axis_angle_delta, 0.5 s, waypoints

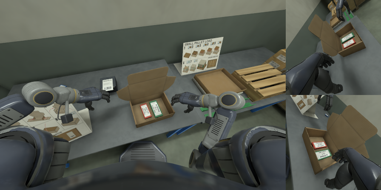R 340 -212 142, 6 9 -99, 57 82 11, 66, tips 15 6 124, 22 87 125, 4 87 125, -13 88 122, -27 90 109. L 334 228 194, 8 5 -100, -57 82 -1, 71, tips 15 -4 125, 21 -90 125, 4 -90 125, -13 -90 122, -27 -91 109. Base. Head 0 57. Camera 101 1 649, 54 0 -84, 0 -100 0

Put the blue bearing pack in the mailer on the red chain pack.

right position: 0.0 0.0 0.0; rotation: 0.95 0.21 0.21 0.1; gripper: 6.6; thumb: 0.0 0.0 0.0; index: 0.0 0.0 0.0; middle: 0.0 0.1 0.0; ring: 0.0 0.0 0.0; little: 0.0 0.0 0.0
left position: 13.8 7.0 0.2; rotation: -0.02 0.03 1.00 28.5; gripper: 7.4; thumb: 0.0 0.2 0.0; index: 0.0 -0.1 0.0; middle: 0.0 -0.3 0.0; ring: 0.0 -0.3 0.0; little: 0.0 -0.3 -0.1
base: 0.0 0.0 0.0
